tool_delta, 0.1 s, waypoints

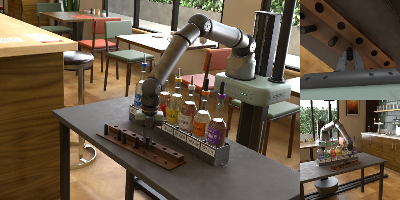R 33 685 1504, 0 100 0, 100 0 1, 16. Base. Camera 749, 2 32 95, 100 -6 0

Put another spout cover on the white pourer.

R501502482500500499485 B500499500
